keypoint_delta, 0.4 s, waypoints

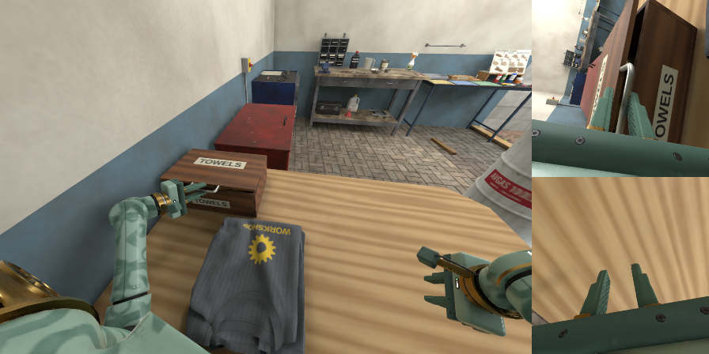R 368 443 140, 11 95 30, 39 -32 86, 30. L -223 430 448, 63 27 73, -6 95 -30, 20. Base. Head 24 40. Camera 1389, 0 64 77, 100 0 0

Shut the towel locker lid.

R500500500 L500520499500506497501495501 B500500500 E500500
